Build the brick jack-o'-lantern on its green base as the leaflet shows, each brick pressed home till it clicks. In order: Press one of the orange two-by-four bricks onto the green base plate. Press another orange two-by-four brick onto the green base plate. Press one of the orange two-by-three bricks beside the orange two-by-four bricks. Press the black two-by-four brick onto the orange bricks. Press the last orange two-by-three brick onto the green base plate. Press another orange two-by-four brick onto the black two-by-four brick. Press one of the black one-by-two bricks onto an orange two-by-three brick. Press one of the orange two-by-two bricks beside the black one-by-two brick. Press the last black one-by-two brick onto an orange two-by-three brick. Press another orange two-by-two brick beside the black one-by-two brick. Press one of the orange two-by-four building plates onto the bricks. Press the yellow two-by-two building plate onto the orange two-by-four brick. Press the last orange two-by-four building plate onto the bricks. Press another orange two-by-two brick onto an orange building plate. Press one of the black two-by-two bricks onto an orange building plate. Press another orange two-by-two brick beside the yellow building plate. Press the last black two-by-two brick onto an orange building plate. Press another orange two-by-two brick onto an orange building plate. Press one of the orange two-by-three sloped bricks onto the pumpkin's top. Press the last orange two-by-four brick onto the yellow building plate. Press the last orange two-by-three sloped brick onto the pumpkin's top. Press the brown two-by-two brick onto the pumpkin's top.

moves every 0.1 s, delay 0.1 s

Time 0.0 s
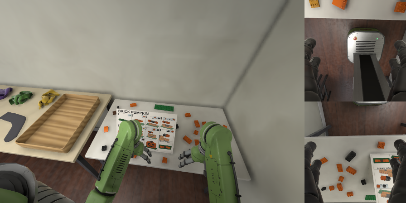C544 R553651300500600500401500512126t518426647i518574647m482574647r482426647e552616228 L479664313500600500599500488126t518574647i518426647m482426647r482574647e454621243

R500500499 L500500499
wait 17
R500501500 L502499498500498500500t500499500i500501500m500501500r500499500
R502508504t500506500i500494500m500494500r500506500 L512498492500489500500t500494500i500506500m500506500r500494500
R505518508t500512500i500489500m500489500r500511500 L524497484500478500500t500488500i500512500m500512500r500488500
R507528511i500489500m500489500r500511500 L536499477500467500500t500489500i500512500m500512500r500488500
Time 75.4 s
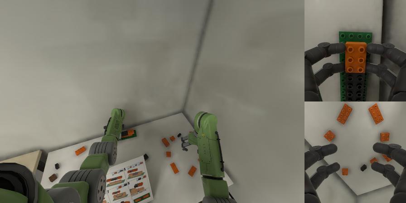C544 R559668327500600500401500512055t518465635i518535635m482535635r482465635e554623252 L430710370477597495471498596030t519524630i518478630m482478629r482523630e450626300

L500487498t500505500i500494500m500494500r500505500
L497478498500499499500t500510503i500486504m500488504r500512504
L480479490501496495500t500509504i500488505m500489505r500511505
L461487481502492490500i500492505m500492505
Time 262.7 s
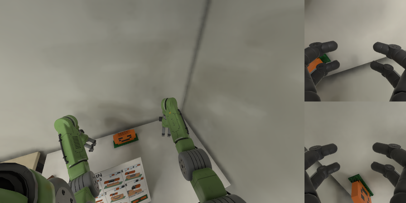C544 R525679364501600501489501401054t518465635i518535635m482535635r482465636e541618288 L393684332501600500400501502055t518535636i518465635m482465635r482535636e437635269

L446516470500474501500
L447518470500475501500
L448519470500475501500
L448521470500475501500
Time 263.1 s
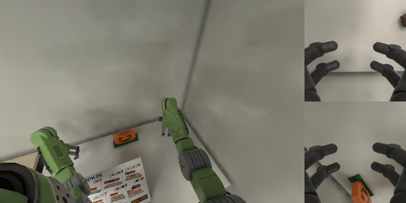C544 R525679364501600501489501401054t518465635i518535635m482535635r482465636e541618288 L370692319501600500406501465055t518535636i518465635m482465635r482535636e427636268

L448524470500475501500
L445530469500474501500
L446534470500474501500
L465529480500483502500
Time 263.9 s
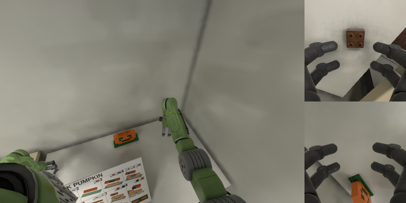C544 R525679364501600501489501401054t518465635i518535635m482535635r482465636e542618288 L339712301501600500437501423055t518535636i518465635m482465635r482535636e405628268

hold
hold
hold
L502511498t500495495i500505495m500505496r500495495
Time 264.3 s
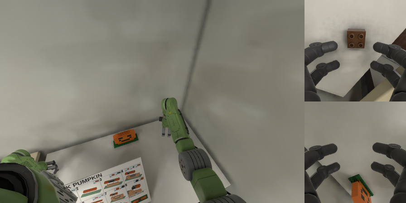C544 R525679364501600501489501401054t518465635i518535635m482535635r482465636e541618288 L338712301501600500437500423055t518535636i518465635m482465635r482535636e405628268

L504520497t500489495i500511495m500511496r500489495
L504517497t500489496i500511496m500511496r500489496
L502508498i500510499m500509499r500491499
Li500511500m500510500r500489500
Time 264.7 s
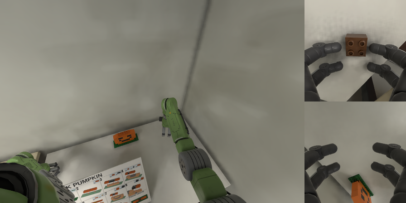C544 R525679364501600501489501401054t518465635i518535635m482535635r482465636e541618288 L339719300501600500437500423037t518526631i518473631m482473631r482527631e404627269

Lt500497500i500507500m500505500r500495500
L501499499t500499500i500500499m500506500r500494500
L501498499t500498499i500504498m500504498r500497498
L501493499t500493496i500513493m500511494r500489494
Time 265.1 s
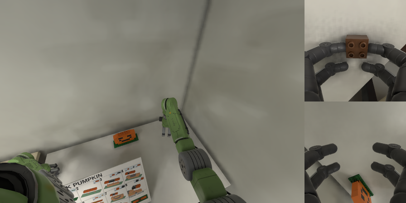C544 R525679364501600501489501401054t518465635i518535635m482535635r482465636e541618288 L339719301500600500437500423029t518524631i518479631m482481631r482519631e403627269

L504486503500502501500t500488493i500521488m500517489r500483489
L524478522500514500500t500486492i500522487m500517489r500482489
L545472542500527500500t500484492i500524487m500513493r500487493
L553472547500531500500t500484493i500524488m500510496r500490496
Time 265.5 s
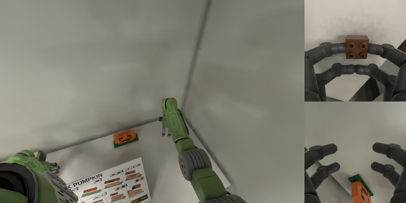C544 R525679364501600501489501401054t518465635i518535635m482535635r482465636e542618288 L343714305500600500431500428026t518522630i518481630m482493624r482507624e409631269

L552476544500530500500
L550479540500529499500
L550480538500528499500t501487493i500522489m500508496r500492496
L551480536500528499500t501488494i500519490m500505497r500494497
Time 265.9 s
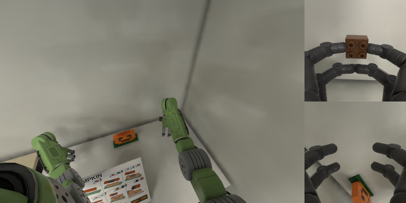C544 R525679364501600501489501401054t518465635i518535635m482535635r482465636e541618288 L364704324499600500406499465026t518522631i518481631m482494626r482506626e422635272

L552481535500529499500t500490495i500517492m500503498r500496498
L554481534500529499500t499491496i500516493m500502499r500498499
L556482532500529499500i500515493m500501499r500499499
L557483531500529499500t500492496i500514494
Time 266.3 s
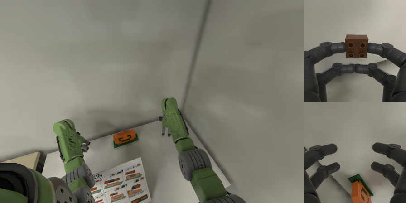C544 R525679364501600501489501401054t518465635i518535635m482535635r482465636e541618288 L385696339499600500400499505026t518522631i518481631m482493626r482506626e431635276

L558484529500529499500i500513494m500499500r500501500
L558485526500529499500
L559486524500529499500
L560487523500529499500r500499500
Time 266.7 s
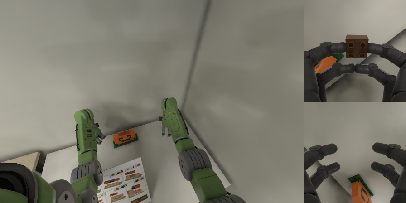C544 R525679364501600501489501401054t518465635i518535635m482535635r482465636e541618288 L409690352499600500412499547026t518523631i518481631m482493626r482507626e439633281

L561489522501529499500
L562496520500529499500
L561502518500528499500
L553505514501524499500
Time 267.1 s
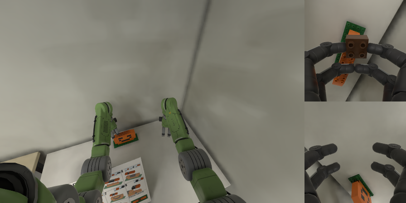C544 R525679364501600501489501401054t518465635i518535635m482535635r482465636e541618288 L435686362499600500439500579026t518523631i518481631m482492626r482507627e448631286

L541506509501518499500
L522505504501510499500
L507504500
hold
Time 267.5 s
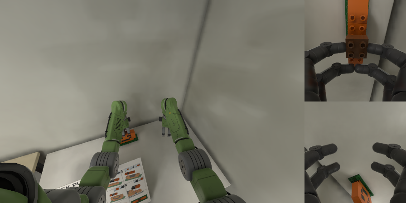C544 R525679364501600501489501401054t518465635i518535635m482535635r482465636e540618287 L452689367500600500463500593026t518523631i518481631m482492627r482507627e454630289

hold
hold
hold
L500501500
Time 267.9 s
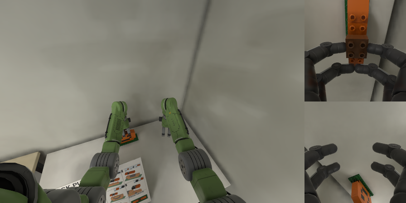C544 R525679364501600501489501401054t518465635i518535635m482535635r482465636e541619288 L452689367501600500463500593026t518523631i518481631m482492627r482507627e454630289

L500502500500500501500
L500503499
L500504498
L500508498
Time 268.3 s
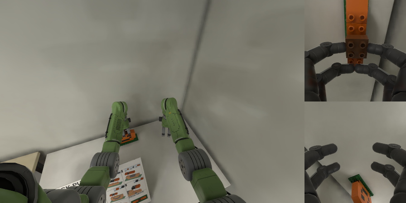C544 R525679364501600501489501401054t518465635i518535635m482535635r482465636e540618287 L452691367500600500463500593026t518523631i518481631m482492627r482507627e454630289

L500511498
L500510497
Lt500491497i500515494m500503499r500497499
Lt500489496i500517493m500505497r500496497
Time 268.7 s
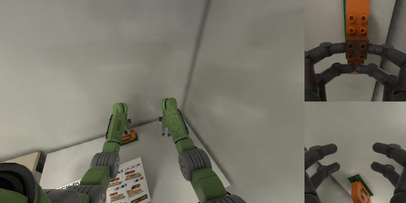C544 R525679365501600501489501401054t518465635i518535635m482535635r482465636e540619288 L452693368499600501463499593026t518523630i518481630m482492627r482507627e454631290

Lr500495497
Lt500492497i500514495m500503498r500497498
L500503498t500497500i500505499m500501500r500499500
L500500499500500500500t500501500i500500501m500499500r500501500
L500500499t500501500i500499500m500498500r500502500
Lt500502500i500499500m500497500r500502500
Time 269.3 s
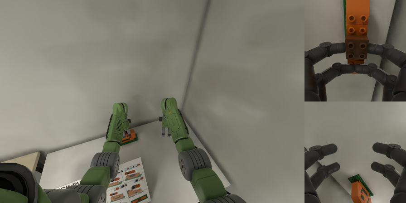C544 R525679364501600501489501401054t518465635i518535635m482535635r482465636e540618288 L452693368499600500463499593027t518523630i518480630m482493626r482506626e454631290

L500499499t500503500i500498500m500497500r500503500
L500496499t500505500i500495500m500492501r500508501
L501486499t500509502i500488500m500483503r500519503
L497477496500499500500t500510506i500484507m500478507r500524507
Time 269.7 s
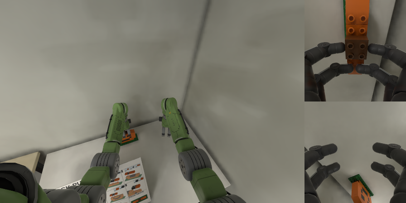C544 R525679364501600501489501401054t518465635i518535635m482535635r482465636e540618287 L452692367499600500463499593034t518527630i518477631m482489626r482510627e454631289

L480474484500496500500t500512513i500482515m500476515r500523513
L460477470499493500500t500511514i500491513m500481515r500519515
L449482462499491499500t500506509i500494508m500488511
L447488460499490499500t500501503i500499502m500495505r500506506
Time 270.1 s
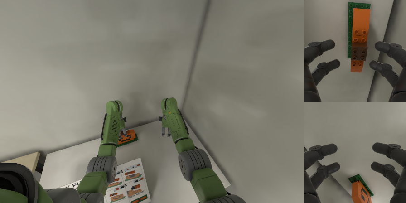C544 R524679364501600501489501401054t518465635i518535635m482535635r482465636e540618287 L443683361499600501458499591067t518541642i518458643m482462640r482537639e451631284

L447494460499490500500t500499500
L448497461499491500500t500501500
L456500467499492501500t500501500
L467503474499494501500t500501500
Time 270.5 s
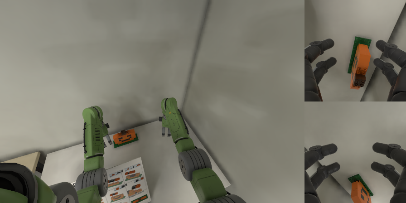C544 R525679364501600501489501401054t518465635i518535635m482535635r482465636e541618288 L422679345501600501446499584070t518542645i518457645m482457645r482543645e445633272

L482502485
L494500494
hold
L501500499
